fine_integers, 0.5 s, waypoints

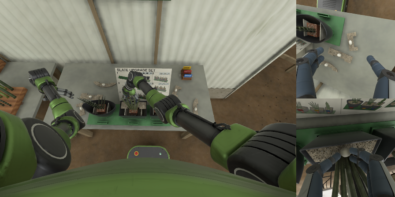R 484 125 136, -32 -16 -94, 5 -99 15, 20, tips 0 -21 145, 12 17 146, -12 16 147. L 471 593 222, -4 -27 -96, -13 95 -27, 107, tips 0 63 145, 12 -62 147, -12 -62 147. Base. Camera 97 5 1021, 43 1 -90, 2 -100 0
48387,12452,13608,29444,323,-4847,2038,0,-2071,14510,1152,1733,14592,-1152,1620,14683,47112,59265,22241,1856,-30534,4248,10719,0,6258,14523,1151,-6157,14697,-1152,-6184,14654,0,0,0

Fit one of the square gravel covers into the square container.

52764,5698,20547,29058,1592,-4928,4139,0,-3009,14520,1151,2854,14600,-1152,2892,14587,47113,59263,22248,1856,-30539,4230,10747,0,6208,14498,1151,-6149,14705,-1152,-6258,14597,13,1,1
